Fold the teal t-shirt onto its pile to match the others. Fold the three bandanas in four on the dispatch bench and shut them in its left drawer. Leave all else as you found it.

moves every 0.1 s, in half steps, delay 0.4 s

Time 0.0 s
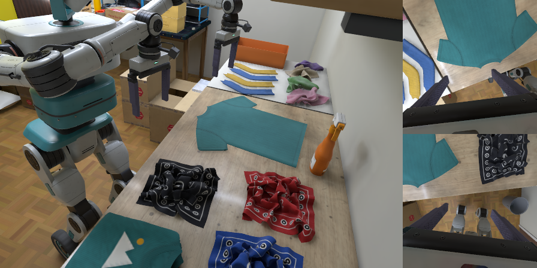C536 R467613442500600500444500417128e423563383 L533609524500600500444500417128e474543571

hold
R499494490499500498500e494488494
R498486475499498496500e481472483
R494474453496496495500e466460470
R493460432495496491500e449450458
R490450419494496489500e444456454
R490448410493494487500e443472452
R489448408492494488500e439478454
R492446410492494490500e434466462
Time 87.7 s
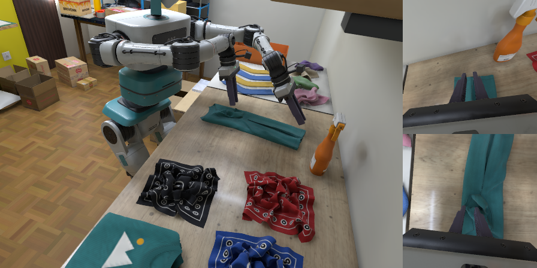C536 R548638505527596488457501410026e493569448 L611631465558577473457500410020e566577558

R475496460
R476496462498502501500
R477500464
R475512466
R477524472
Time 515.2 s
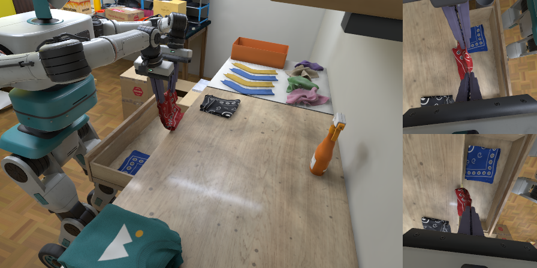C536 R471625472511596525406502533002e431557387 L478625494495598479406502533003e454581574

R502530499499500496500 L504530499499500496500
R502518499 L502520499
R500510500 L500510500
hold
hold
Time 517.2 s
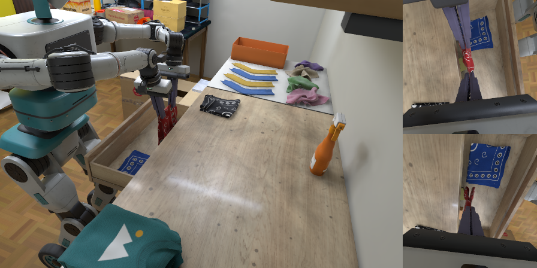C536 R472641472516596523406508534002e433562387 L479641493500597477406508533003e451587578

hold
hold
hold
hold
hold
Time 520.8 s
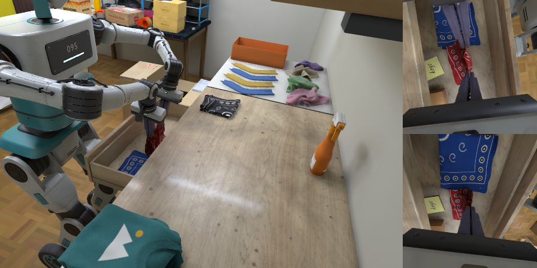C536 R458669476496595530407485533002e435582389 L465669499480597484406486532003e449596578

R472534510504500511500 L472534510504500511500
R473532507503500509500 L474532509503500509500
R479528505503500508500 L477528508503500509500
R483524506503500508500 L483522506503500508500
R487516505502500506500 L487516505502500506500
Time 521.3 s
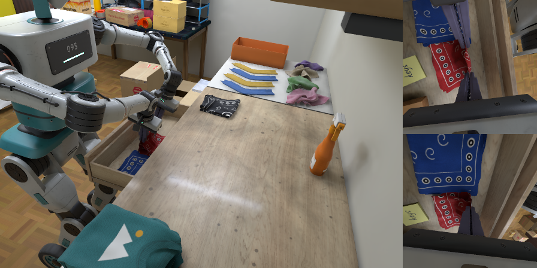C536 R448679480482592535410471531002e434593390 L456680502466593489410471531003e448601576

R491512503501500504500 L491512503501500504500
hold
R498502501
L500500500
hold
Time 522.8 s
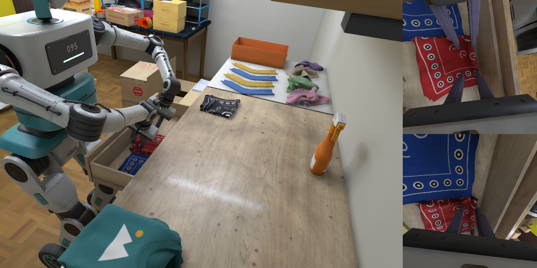C536 R443686481476590537412463531033e433599391 L450687504459591491412463530034e448603575

R515458495501502497500 L515456495
R517454494 L514452493501502497500
R515456495499500498500 L514456493499502498500
R513464495 L513464493499500498500e508482499
R508480499499500498500 L506480498
hold
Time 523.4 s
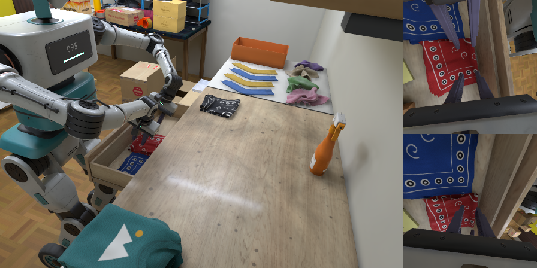C536 R445679481477590538412464531033e433595390 L453679503460591491412464531034e449602576

hold
R498500501
R499498498500500500514 L502498499500500500514
R502486495499500498500 L505486496499500496500
R507472491498500494500e501472491 L508472493496500495500
R514452485497500491500e502452489 L513452489495500491500
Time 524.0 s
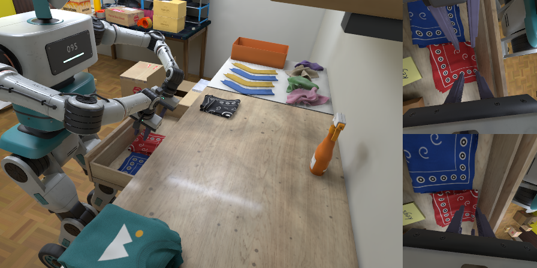C536 R448673480478590537411466531033e434591388 L455673502461592491411465531034e450598575

R519434481495500487500 L519436483493500487500
R520424478495500485500 L521426480493500486500
R521422476492498484500 L522422478490498484500
R523424469492498484500 L524424472490498484500
R527428461495498485500 L528428465493498486500
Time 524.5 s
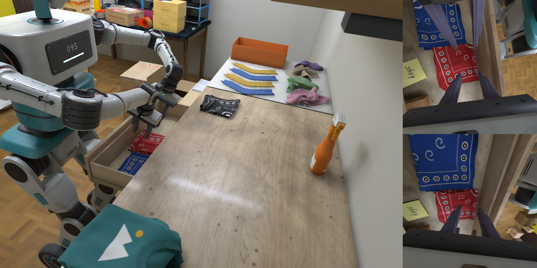C536 R449667478482591536410470532047e434585386 L457667500465593489410470532048e450596576

R531436451495498487500 L530436453495498487500
R534444441495496487500 L531442444495498487500e534476463
R536446439495496487500 L534446439495496487500
R536448439495496487500 L534446439495496487500
R534450441495496487500 L531450443495496487500
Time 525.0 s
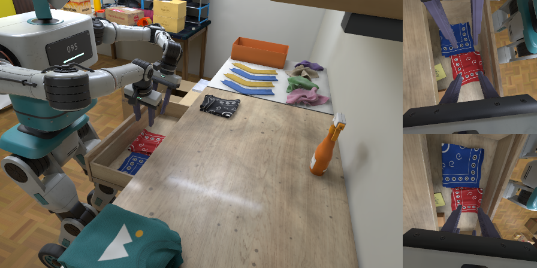C536 R456645469497595530406487532047e430567378 L464645492481596481406487532048e454589574

R532454446496496489500 L528454448495496487500
R525464457495498491500 L523462458496496489500
R517476471496498495500 L515474471
R508488487499498496500 L508488487499500496500
L502498495
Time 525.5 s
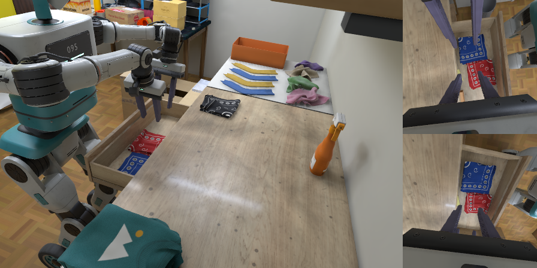C536 R465631454508596527404499529047e424561370 L472632478492597477404499529048e461584564

R500500500
hold
B499500501
B491500510
B477500526
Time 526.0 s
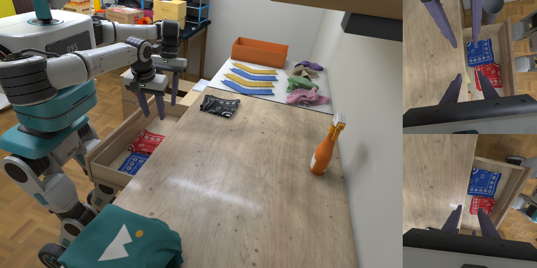C536 R469626447512596525404505527047e421559366 L476626471498597475404505528048e464582559

L497498503 B462499543
L496496506 B450498555
R497498503 B445497562
B446497561
L500500500500498500500 B452497554
B463498542
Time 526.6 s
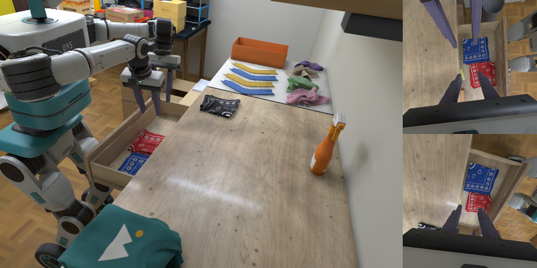C536 R459626460509596526402504518047e419559377 L464626484500597475402505519048e439582573

R503502497 B478499526
L505502496 B493500510
L505504496501502502500 B501500506
L503502497 B503500513
B501500524
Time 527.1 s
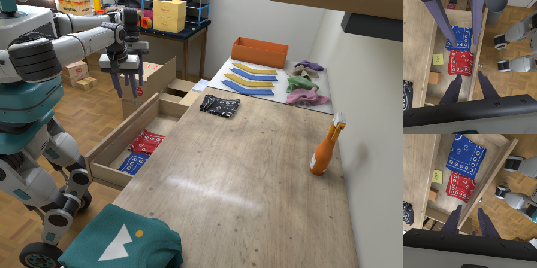C536 R435625482505596527400505499047e413559391 L435625507506597475400506499048e400582588

L499498503 B500500533
L499500503 B499500541
B499500549
B499500556
L499500503 B500500562
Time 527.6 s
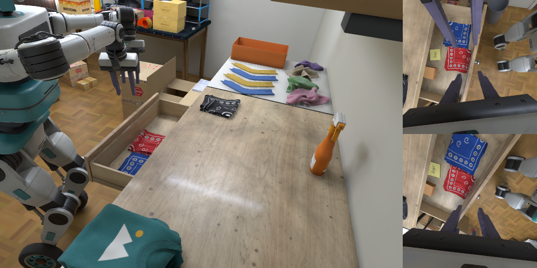C536 R434626488503596528400505494047e416559396 L433626512506597476400505495048e393582591

B500500567
R501500502 B500500572
B500500576
R498500501 L500500500500498500500 B500500579
L500500500 B500500580
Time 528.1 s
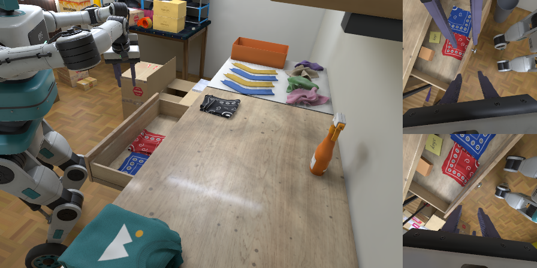C536 R430626508497596528403505475047e430559414 L423626532511597477403505475048e369582602

L500500500500500500500 B500500581
B500500581
B500500580
B500500578
B500500575
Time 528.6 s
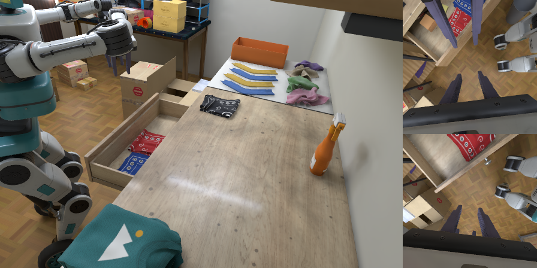C536 R416626536489596526415505448047e443559447 L403626558517597481415505448048e331582608

B500500570
B500500565
B500500560
B500500554
B500500546
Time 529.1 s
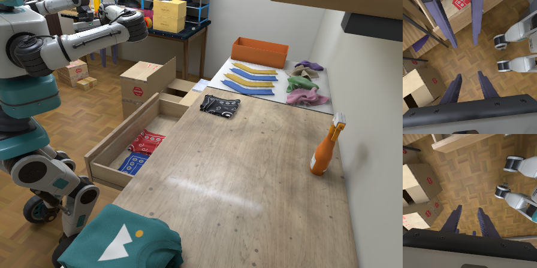C536 R394626560482596521434505425047e447559482 L376626576522597487434505425048e291582603

L502500499 B500500538
R502500499 B500500530
B500500522
R502500499 B500500513
R502500499 L502500499 B501500504
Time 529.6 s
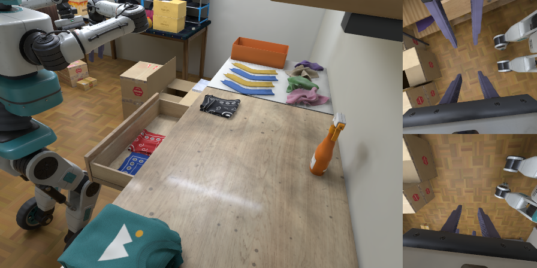C536 R373626573478596517453505412047e442559511 L351626585524597493453505412048e262582591

B508500500
B518500499
B530500500
B541500500
B550500501
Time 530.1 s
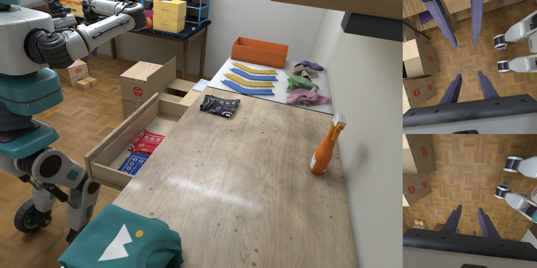C536 R368626575477596516458505409047e440559516 L345626586525597494458505409048e257582588

B557500501
B562500501
B565500500
B565500500
B563500500
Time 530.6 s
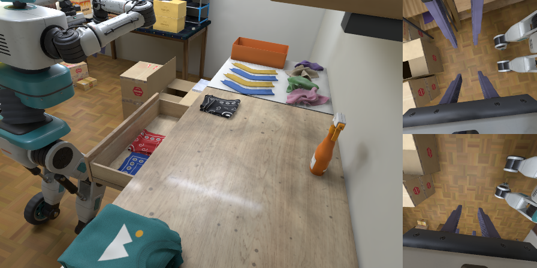C536 R375626591477596516458505409047e448559532 L353626602525597494458505409048e264582604

B560500500
B555500500
B547500501
B537500501
B527500500
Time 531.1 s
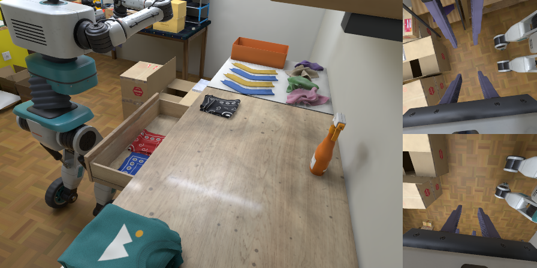C536 R391626626477596516458505409047e465559570 L369626637524597494458505409048e282582641

B516500500
hold
hold
B500500500
B502500498
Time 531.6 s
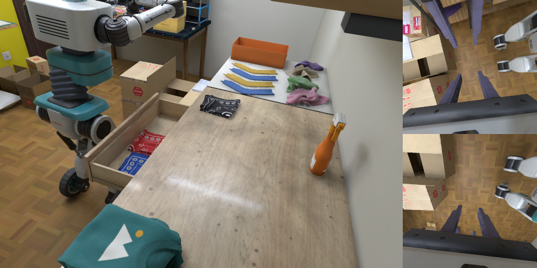C536 R400626645477596515459505409047e473559586 L377626655524597494458505409048e289582657

B503500492
B504500485
B505500478
B507500471
B509500464
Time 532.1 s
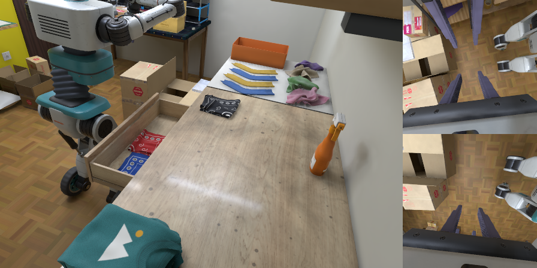C536 R401626646477596516458505409047e473559587 L378626657525597494458505409048e290582659

R502500499 L502500499 B510499458
B511499452
L502500499 B512499446
B514500441
B515500436
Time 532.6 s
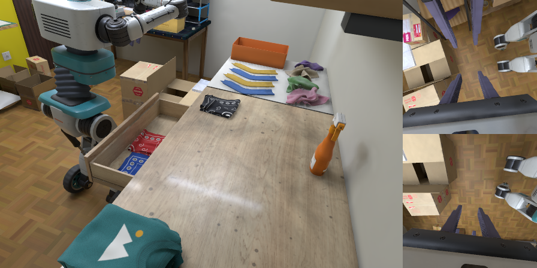C536 R411626645478596518450505413047e478559579 L390626657524597492450505414048e302582668

L502500499 B516499431
R502500499 B516498427
B517498424
B518499422
B519499420
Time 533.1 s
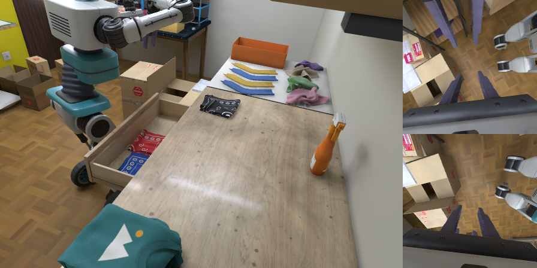C536 R434626638483596522433505426047e486559560 L416626655522597487433505426048e332582683

B519499418
B519499416
R499500498 B519498416
B519498417
B519498418
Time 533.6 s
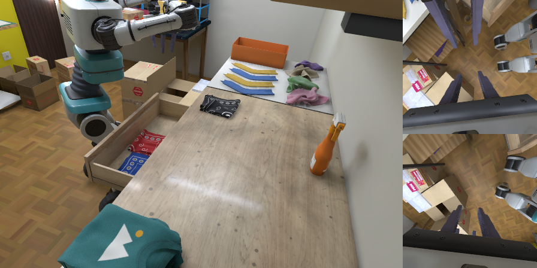C536 R463626621490596526415505448047e489559531 L450626642517597481414505448048e378582694

B519499419
B518499420
B517499423
B517499427
B516499431
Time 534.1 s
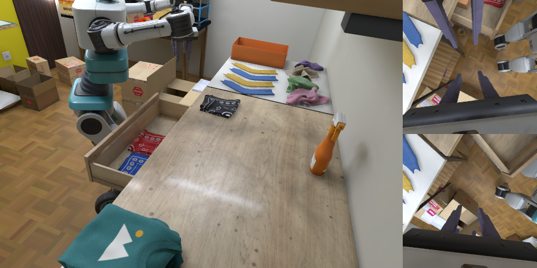C536 R486626594498596528403505478047e483559500 L481626618510597477403505478048e429582689

B515499435
B514499439
B513499444
B511499450
R501500502 B510500457
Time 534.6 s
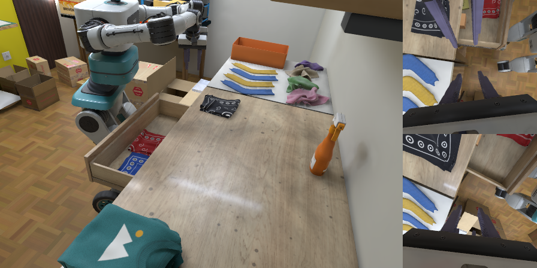C536 R500626562507596527400505509047e467559471 L503626586502597475401505509048e478582668

L499500503 B508500463
B507500469
B506500476
B504500483
R501500502 L501500502 B502500490
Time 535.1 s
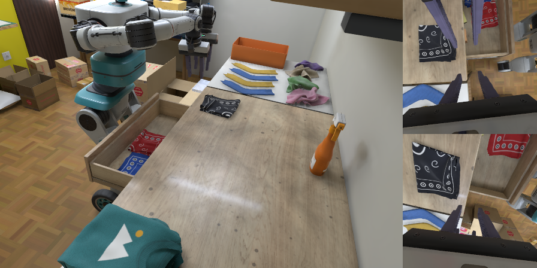C536 R503626541512596526404505526047e456559460 L510626565498597475404505527048e498582653

hold
hold
hold
hold
R515504488 L515504488
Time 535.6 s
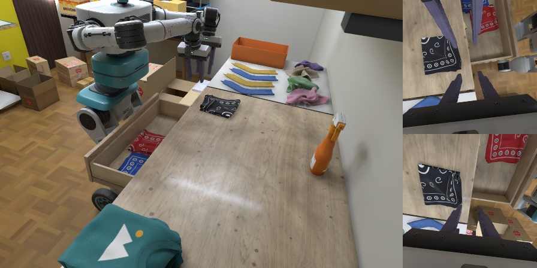C536 R504626532514596524406505534047e450559455 L512626555496597475406505535048e507582644

R532510476 L534510475
R550516461 L553516462
R563518450501502502500 L564518454501502502500
R570520446 L571520448
R574520444500502500500 L574522446
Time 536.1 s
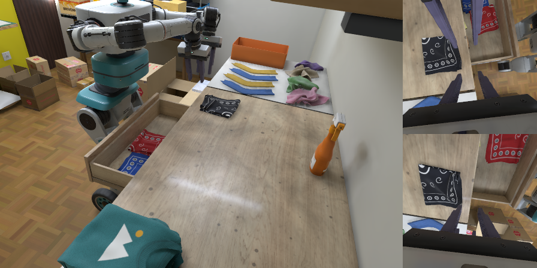C536 R506626531514596524406505534047e450560455 L515626554496597475406505534048e508582641

R572520445 L576522446
R573520447 L574520446499500498500
R573520447499502498500 L574520446499502498500
R567520449 L571518450500502500500e497490414
R555516457500502500500 L558516459e494484428
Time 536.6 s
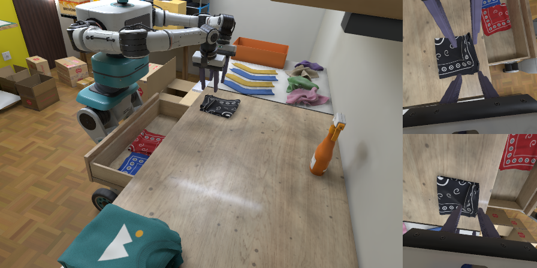C536 R522631519513596525407503535047e453566457 L531631542494597476407503536048e511584628

R540512469 L543510470e493486445
R522506484 L524504483e495498468
hold
hold
hold
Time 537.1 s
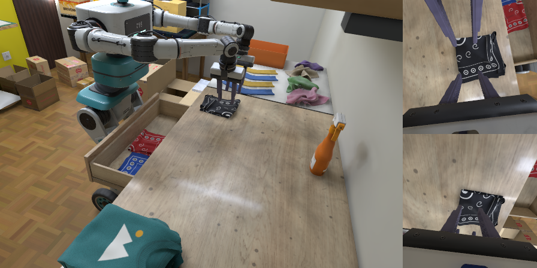C536 R540636505512596525407502536047e460572465 L549636529492597476407502537048e511582606

R502514499 L502514499501500502500
R504530499501502502500 L502530499
R504542501502502506500 L502542499501500504500
R504548501502500506500 L504546501502500506500
R504544501501500504500 L504544499502500506500
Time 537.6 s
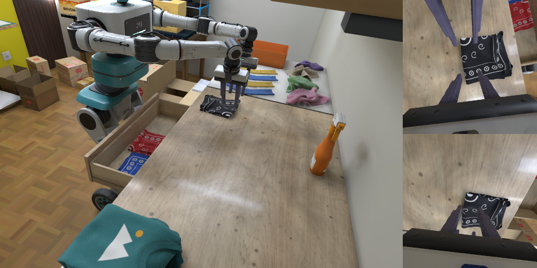C536 R542637503513596525407503537047e461572467 L552637527493597476407503537048e511582602

R502536499501500504500 L501536497
R502520499 L500520500
hold
hold
hold
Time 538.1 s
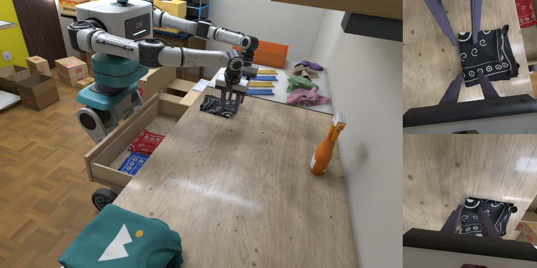C536 R544648503509596526407498537047e464579472 L553648527489597478407498537048e509587597

L502502499501500502500
R500502500
R501506502 L500502500
R501508502 L500504500
R501512502 L500506500
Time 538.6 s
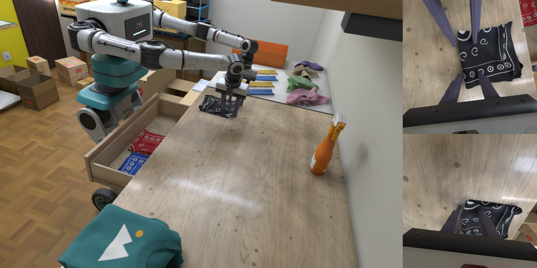C536 R544650503508596526407498537047e464580473 L553650527489597478407498537048e509587597

R501512502
hold
L501508497
hold
hold
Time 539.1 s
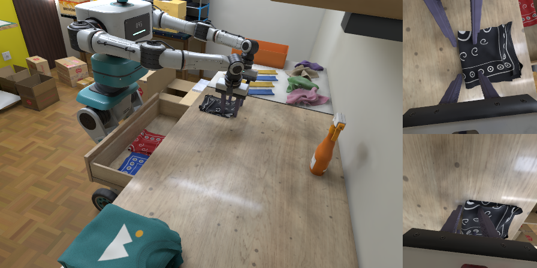C536 R544650503508596526407498537047e464580473 L553650527488597478407497537048e509587596

R501510502500500500491 L500506500500500500491
hold
hold
hold
R502512499500500500491 L502508499499500498491
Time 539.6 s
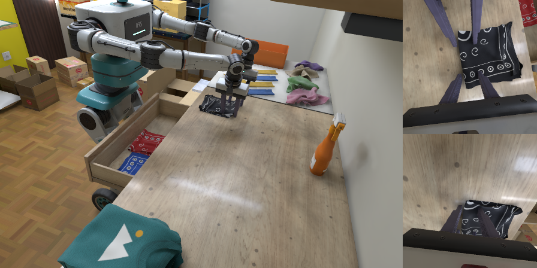C536 R544650503508596526407498537047e464580474 L553650527488597478407497537048e509587595

hold
R504512499499502498491 L504508499500500500491
hold
R503512497500500500491 L502508499500498500491
hold
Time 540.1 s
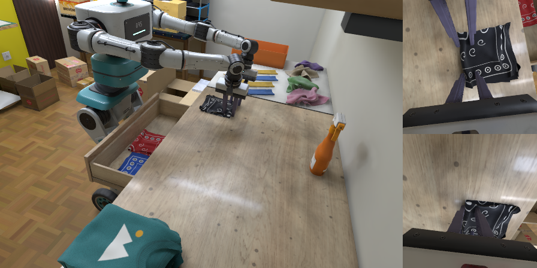C536 R543650503508596527407497537030e464580474 L552650527489597478407498537030e509587596

R501512497498500501494 L503510501500500500494
hold
R501514497500500500495 L501510502502500499497
hold
L501510502501500502497
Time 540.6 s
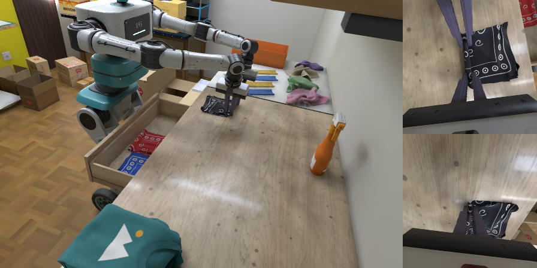C536 R544650503508596527407497537011e465580474 L553650526489597477407498536008e509587596

R501514497498500501500 L501510502501500502500
R501512497498500501496
hold
hold
R501514497
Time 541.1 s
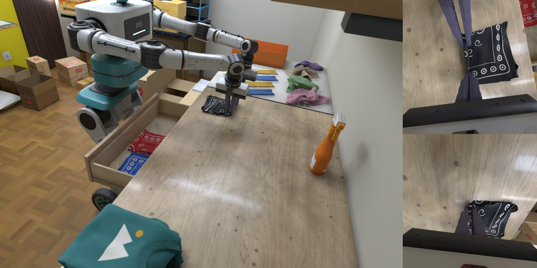C536 R544650503508596527407497537010e464580474 L553650526489597477407498536003e509587596

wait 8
R497502499497500499500 L499498503502500499500
R496492499497500497500 L497488503501500497500
R492478501498500494496 L492474503499500496500
R488466502497500492500 L488464502498502494500
R486462503495500493497 L487462505497500492500
R487464505497498492500 L487464505497500492500
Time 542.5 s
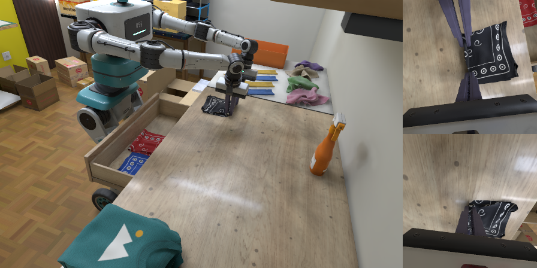C536 R544649503509596526407499537008e464579472 L553649527490597478407499536003e509587598

R487470507497498492497 L489470504495500493500
R491476503498500494500 L491476503496500495500
R494488502 L494488502
R498496501
hold
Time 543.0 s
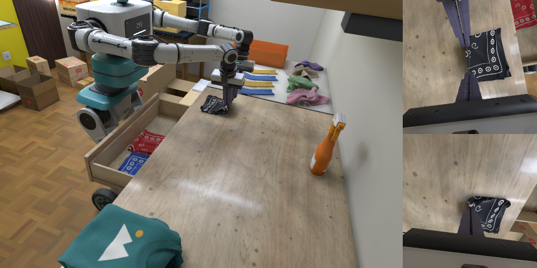C536 R540641504516596523407506537002e460574464 L550640527496597476407505537003e511585605

hold
R496494501 L496492501
R492486503 L492486503501500497500
R489478504499500498500 L488478502
R487474505 L486474503
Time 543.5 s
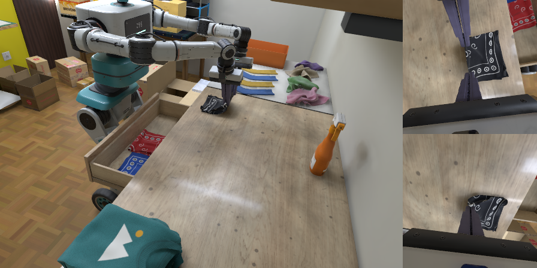C536 R539638505517596523407508537002e458572462 L549638528497597474407507536003e512585608

R484466503 L482466504
R480460505 L479460505499502498500
R477454508502500499500 L477452506501500497500
R473448507501500497500 L472448506501500497500
R467446507 L466450506
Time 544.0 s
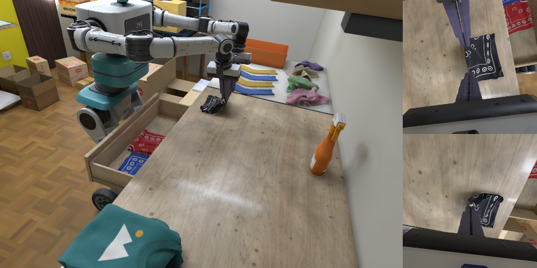C536 R536632506518596522407509537002e456568459 L545632529499597475407508536003e512583610

R463448509500498500500 L460452508502500499500e499472515
R455454510501498504500e478474485 L453456510504500501500
R450458509504498505500 L446458510506498504500
R446460508503498503500 L444460509504498505500
R445466511503498503500 L444466509504498505500
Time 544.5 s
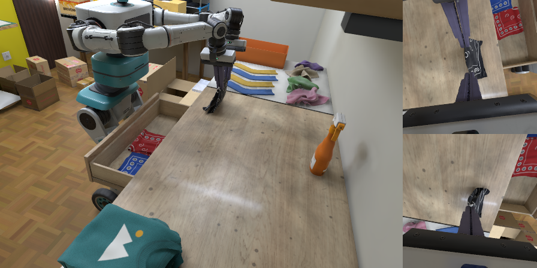C536 R529620507520595523408510537002e452563455 L538619530501597475408510537003e512578613

R444472509502498506500 L442474510504498505500
R441480508503498508500 L439484509506500504500
R438494509505498509500 L438494511506500506500e499488503
R434504511507498508500 L436504510507500508500e498480505
R434510511507498508500 L436512510508498510500e498484501
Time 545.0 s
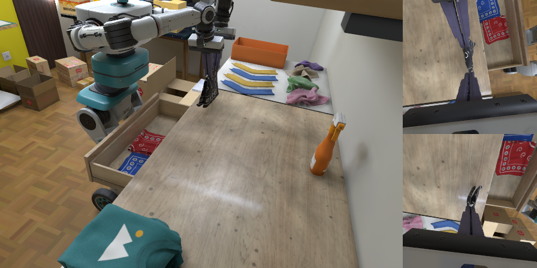C536 R514608510516595525407507535002e443557449 L522608533498598479407506535003e512571616

R434514511506498511500 L434516511508498510500
R433516509506498511500 L432516511507500508500
R433516509506498511500 L432518511509500507500
R436518510508498510500 L435518508510500509500
R439522509508500510500e470508481 L439522509508500510500
